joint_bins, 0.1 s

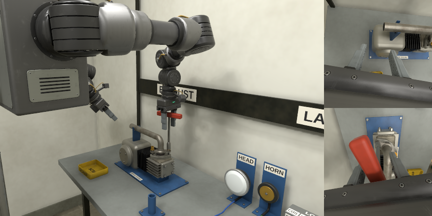R joints 93 8 -110 83 -71 5 71, 551 -86 265, 1 0 -100, -100 -7 -1, 50. L joints 53 44 -68 136 -83 -59 -32, 465 212 263, 61 -19 -77, -29 -96 0, 50. Torso joints 927. Camera -176 -733 561, 71 67 -22, 69 -72 1

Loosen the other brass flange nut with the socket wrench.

128 128 128 128 128 128 128 117 127 128 129 128 129 128 126 116 128
